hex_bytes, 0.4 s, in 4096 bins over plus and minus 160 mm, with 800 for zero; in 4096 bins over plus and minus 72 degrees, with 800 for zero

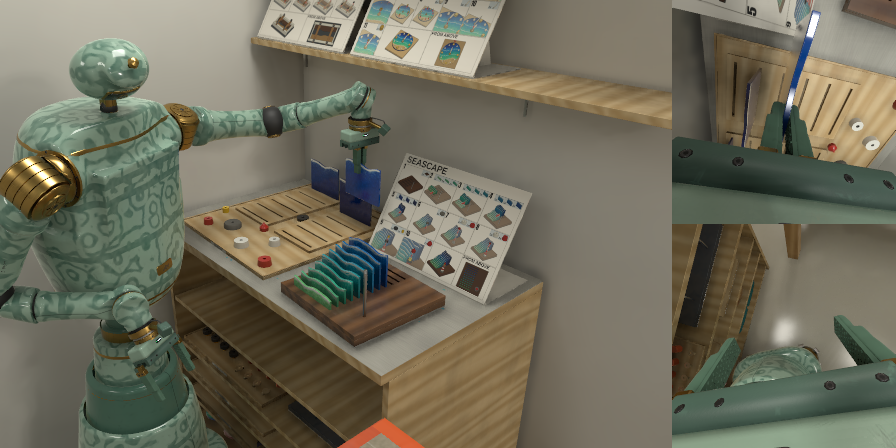R -371 933 1162, 46 87 -18, -36 -1 -93, 110. L 72 604 1716, 1 100 1, -78 1 -63, 6. Base. Camera 1707, 0 41 91, 100 -1 0

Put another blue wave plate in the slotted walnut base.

800800800800800800000B6CABC9C77FE80580DFF1800800800
